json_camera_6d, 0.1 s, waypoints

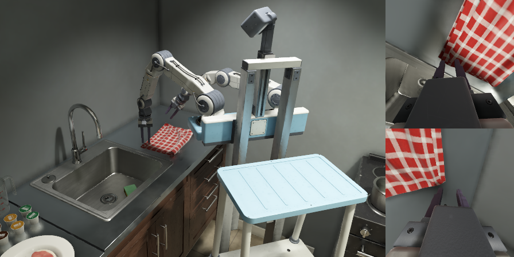R -154 -90 2115, -51 59 63, -70 -71 10, 34. L -275 72 1893, -3 89 45, 99 -4 15, 24. Camera 1886, 3 -89 -45
{"right": {"position": [-0.154, -0.090, 2.115], "rotation": [-0.505, 0.389, -0.771, -0.696, -0.712, 0.097], "gripper": 0.034}, "left": {"position": [-0.275, 0.072, 1.893], "rotation": [-0.154, -0.453, 0.878, 0.987, -0.042, 0.152], "gripper": 0.024}}

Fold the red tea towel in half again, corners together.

{"right": {"position": [-0.155, -0.090, 2.114], "rotation": [-0.504, 0.389, -0.771, -0.696, -0.711, 0.096], "gripper": 0.034}, "left": {"position": [-0.274, 0.073, 1.895], "rotation": [-0.173, -0.452, 0.875, 0.984, -0.052, 0.168], "gripper": 0.024}}
